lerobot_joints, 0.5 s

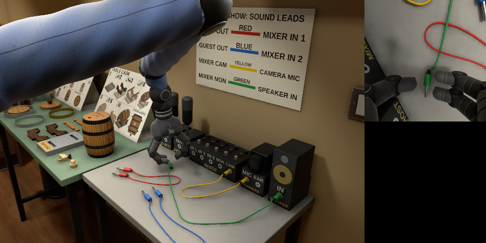R joints 107 11 -121 96 -63 6 18, 792 22 41, 12 -6 -99, -90 41 -13, 26, tips 0 -25 159, 15 24 160, -15 24 160. Torso joints 705. Camera 195 -773 595, 59 72 -37, 77 -63 0
{"j1.pos": 106.8, "j2.pos": 11.4, "j3.pos": -121.5, "j4.pos": 96.3, "j5.pos": -63.1, "j6.pos": 6.1, "j7.pos": 17.6, "grip.pos": 17, "thumb_x.pos": 0.0, "thumb_y.pos": -25.0, "thumb_z.pos": 158.7, "index_x.pos": 15.2, "index_y.pos": 23.9, "index_z.pos": 159.6, "middle_x.pos": -15.2, "middle_y.pos": 23.6, "middle_z.pos": 160.2, "t1.pos": 705.0}

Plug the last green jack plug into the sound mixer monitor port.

{"j1.pos": 105.2, "j2.pos": 11.6, "j3.pos": -121.8, "j4.pos": 96.1, "j5.pos": -62.4, "j6.pos": 4.5, "j7.pos": 18.4, "grip.pos": 15, "thumb_x.pos": 0.0, "thumb_y.pos": -23.0, "thumb_z.pos": 158.2, "index_x.pos": 15.2, "index_y.pos": 22.8, "index_z.pos": 160.2, "middle_x.pos": -15.2, "middle_y.pos": 21.6, "middle_z.pos": 159.7, "t1.pos": 705.0}
